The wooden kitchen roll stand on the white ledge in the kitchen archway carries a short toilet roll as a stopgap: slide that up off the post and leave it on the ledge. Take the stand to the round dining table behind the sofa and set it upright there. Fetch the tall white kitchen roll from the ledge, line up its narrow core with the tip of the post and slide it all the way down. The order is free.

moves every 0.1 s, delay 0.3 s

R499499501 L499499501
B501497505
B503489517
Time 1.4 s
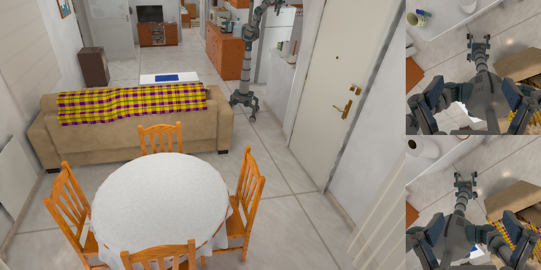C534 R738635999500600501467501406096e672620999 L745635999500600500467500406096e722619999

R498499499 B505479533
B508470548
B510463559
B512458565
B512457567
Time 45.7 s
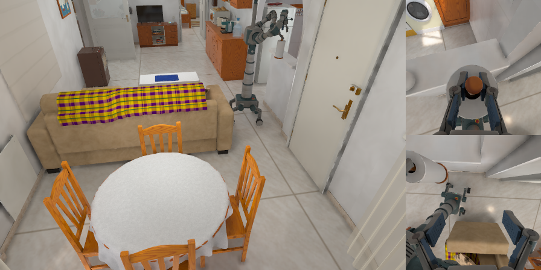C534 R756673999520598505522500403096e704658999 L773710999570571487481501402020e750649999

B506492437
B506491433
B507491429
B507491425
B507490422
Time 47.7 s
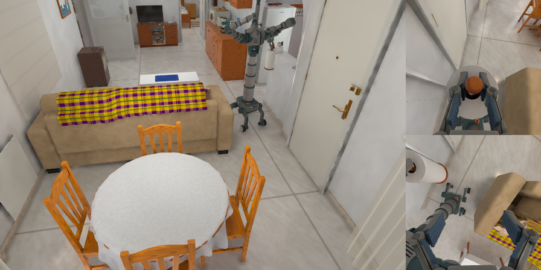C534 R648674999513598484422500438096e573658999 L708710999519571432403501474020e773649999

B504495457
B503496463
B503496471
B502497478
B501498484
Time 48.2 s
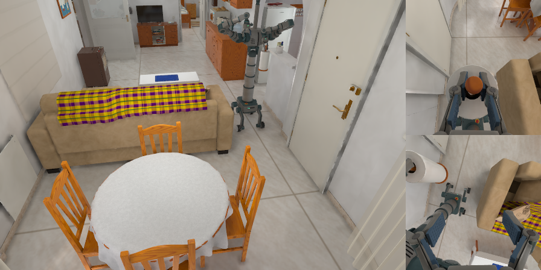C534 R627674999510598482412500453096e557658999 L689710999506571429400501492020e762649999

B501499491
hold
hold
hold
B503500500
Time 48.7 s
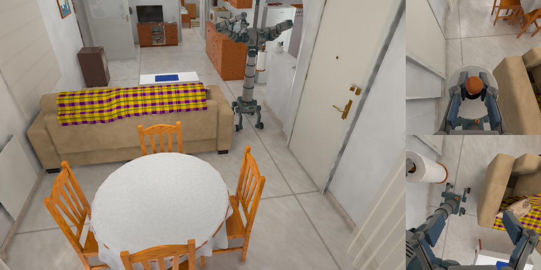C534 R621673999509598481410500457096e553658999 L683710999502571429400501497020e759649999

B508499499
B514498499
B519498500
B525498500
B531497499
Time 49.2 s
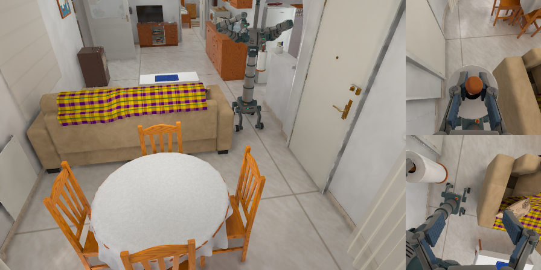C534 R622673999509598481409500457096e553658999 L683709999502570429400501498020e759649999

B536496499
B541496499
B546495499
B551495498
B555495498
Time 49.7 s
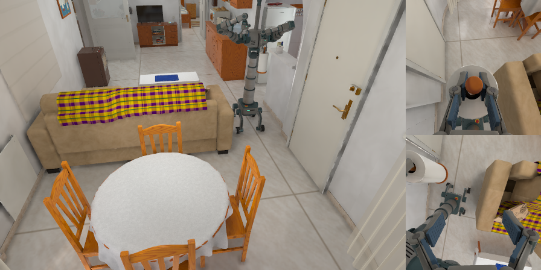C534 R622673999509598481409500458096e554658999 L684710999502571429400501498020e759649999

B558494499
B561494499
B564493498
B567493498
B569493498
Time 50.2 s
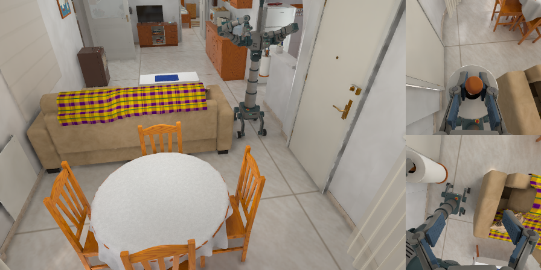C534 R624673974509598481409500458096e556658999 L685710970502571429400501498020e761649999

B571493498
B572493498
B572493498
B572493498
B572493499
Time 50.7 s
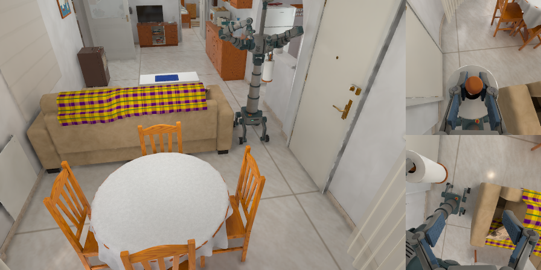C534 R625674936509598481409500459096e557658975 L686710931501571429400501499020e763649970

B571493499
B570493498
B568493498
B566493498
B563493498
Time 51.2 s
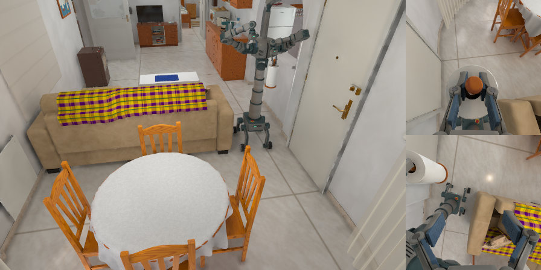C534 R626674896509598481409500460096e559658936 L688710891501571429400501500020e764649929

B560494499
B556495499
B552495499
B548495499
B543496499
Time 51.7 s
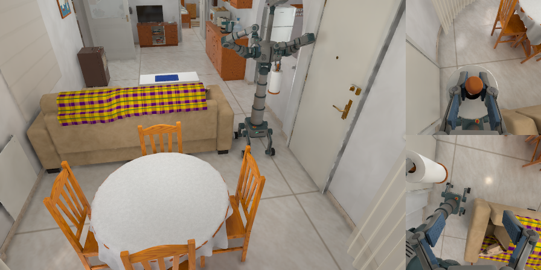C534 R627674862509598481408500460096e560658902 L688710856500571429400501500020e765649895

B538496499
B533496499
B528497499
B522498499
B516498499
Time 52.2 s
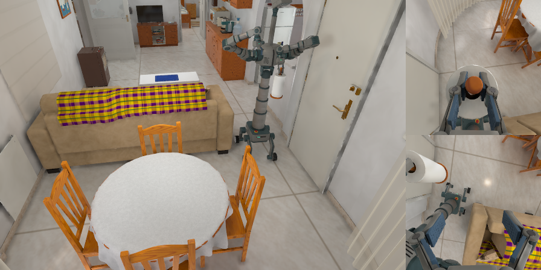C534 R628674839508598481408500460096e560658879 L689710833500571429400501501020e766649871

B510499500
B505500500
B503500499
B506498496
B512496492
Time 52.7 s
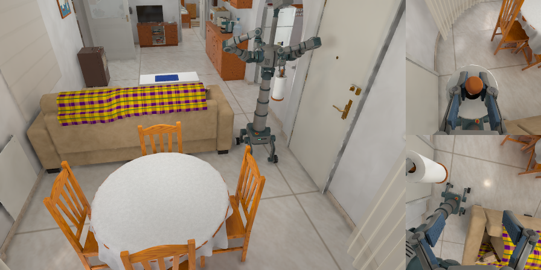C534 R627674831509598481408500461096e561658872 L689710825500571429400501501020e766649863

B518494488
B523492485
B528490482
B534488478
B539487475
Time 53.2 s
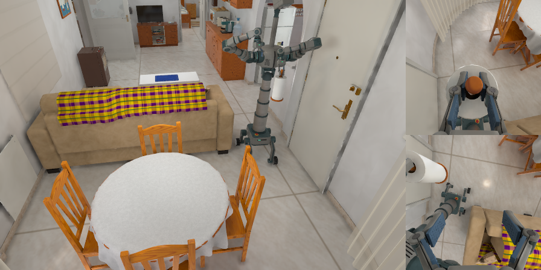C534 R624673826508598480407500464096e557658868 L685710818497570429400501504020e762649852

B543486473
B546484470
B550482467
B554481464
B557480462
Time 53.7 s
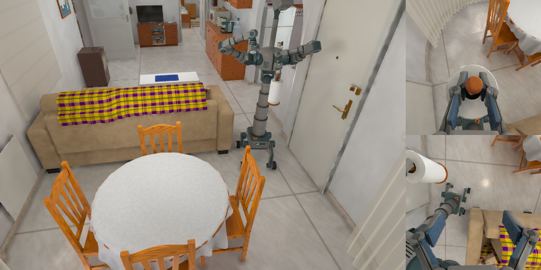C534 R608673809506598480404500473096e547658858 L668710796490571430401501514020e749649822

B560479461
B563478460
B565477458
B566476456
B567475456
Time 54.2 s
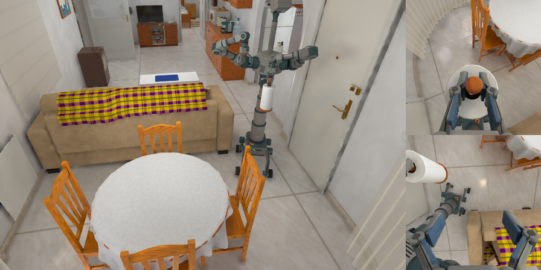C534 R584673788503598479401500488096e530658845 L642710766480571432404501529020e725649780

B568475456
B569475455
B568475455
B567476455
B567476456
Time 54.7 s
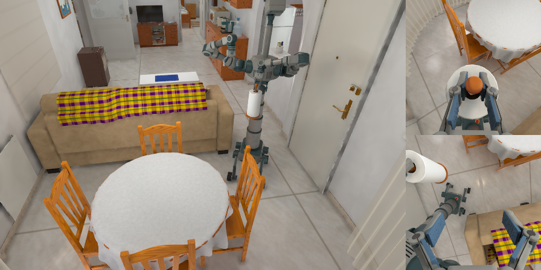C534 R552673768499598479400500505096e508658834 L604710737469571436410501544020e689649737

B566477457
B563477459
B561478460
B559479462
B556481464
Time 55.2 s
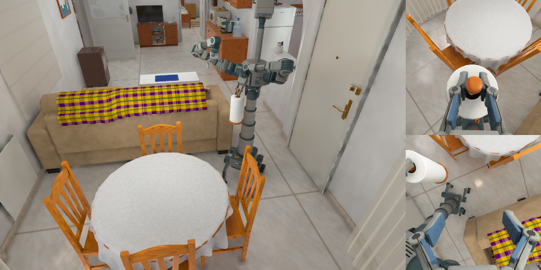C534 R517674755496598480402500521096e486658827 L564710714459571442419501559020e648649701

B552482466
B548483468
B544484471
B540486474
B535488477
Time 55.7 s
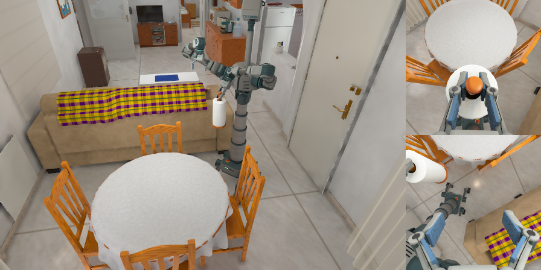C534 R487674748493598480406500534096e466658824 L528710702451571449428501569020e609649676

B530490480
B525492483
B520494487
B515495491
B510497494
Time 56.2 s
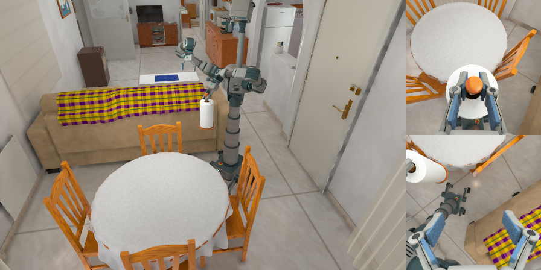C534 R468674746492598481409500542096e454658823 L505710697447571453434501575020e585649664

hold
hold
hold
hold
hold
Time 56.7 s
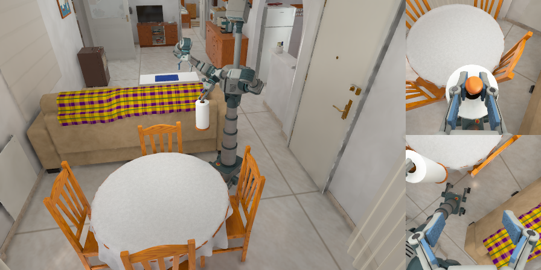C534 R464674745491598481410500544096e451658822 L500710695446571454436501577020e579649661

hold
hold
hold
hold
hold
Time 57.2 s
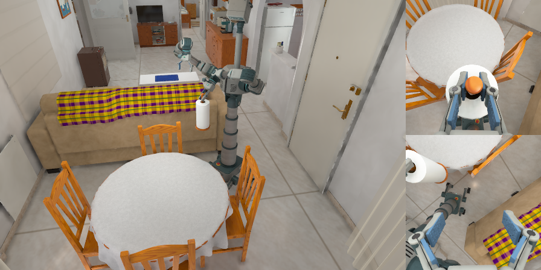C534 R464674745491598481410500544096e451658823 L500710695446571454436501576020e579649661

L500501495
L497506488
L492513477
L488519468
L485523463
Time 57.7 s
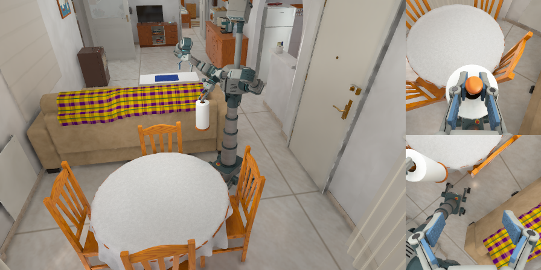C534 R464673746491598481410500544096e451658823 L499711693446570454436501576020e579650660

L484525460
L484525459
L485525460
L484525460e498520492
L484525460
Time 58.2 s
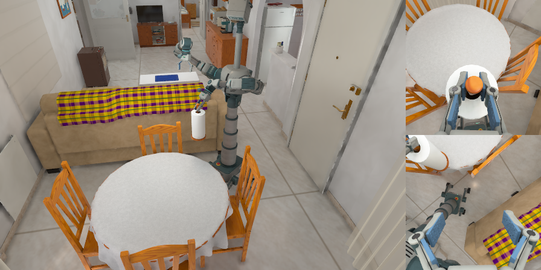C534 R464674746491598481410500544096e451658823 L489725673446571454436500576020e580663652

L484524460
L484525460
L484526460
L485528462
L487533468
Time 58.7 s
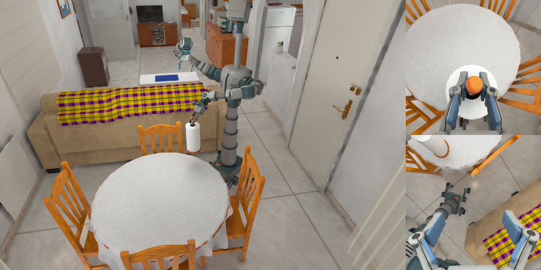C534 R464673746491598481410500544096e451658823 L479741651446571454436500576020e579675647

L490538474499500500500
L493543481
L495544487
L498537492
L499528495
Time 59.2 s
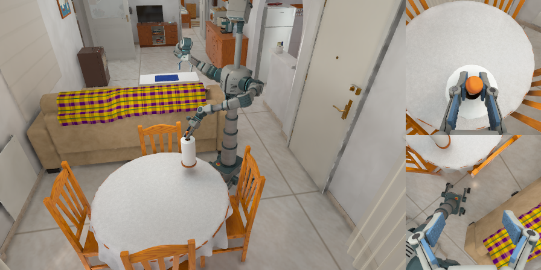C534 R464673746491598481410500544096e451658823 L471762634446570454435501576020e573690647

L501518498
L502512500
L502509501
L502507501
hold
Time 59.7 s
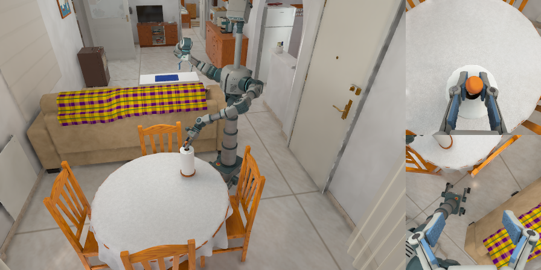C534 R464673746491598481410500544096e451658823 L470778631446570454435501576020e570701648

hold
hold
hold
L501501501501500499530
hold
hold
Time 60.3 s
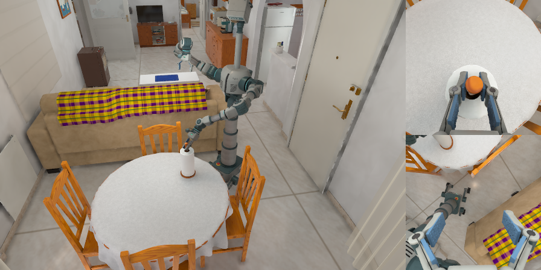C534 R465673746491598481410500544096e451658823 L470779631446570453435501576020e570703648

hold
hold
hold
L504496501500500500504
L506492503e502493499
L511486508500500500514e504489497
